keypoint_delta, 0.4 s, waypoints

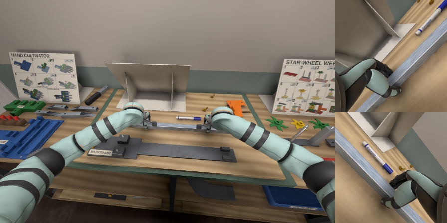R 189 526 423, 0 100 0, 8 0 100, 27, tips 13 19 105, 18 58 105, 4 59 105. L -111 524 448, 1 100 0, -9 0 -100, 27, tips 13 -19 105, 18 -57 105, 4 -59 105. Base. Head 5 38. Camera 554, -1 69 72, 100 1 0

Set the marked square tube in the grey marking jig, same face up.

R500500501501500506500500490t500503500i500495500m500496500 L500500500502499506500499494t500497500i500503500m500503500 B500500500 E500500
